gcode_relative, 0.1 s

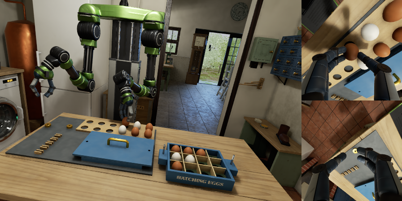R 468 -304 180, 11 -8 -99, -82 56 -14, 25, tips 0 -22 145, 12 20 146, -12 20 146. L 397 150 78, 6 4 -100, 71 70 7, 26, tips 0 22 145, 12 -21 147, -12 -22 146. Base. Camera 1275 336 501, -95 -6 -32, -10 99 12

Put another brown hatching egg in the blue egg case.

T1 G91 G1 X0.0 Y0.0 Z0.0 A0.0 B0.0 C0.0 S25.3
T2 G91 G1 X6.1 Y15.3 Z14.1 A0.0 B0.0 C1.4 S10.9
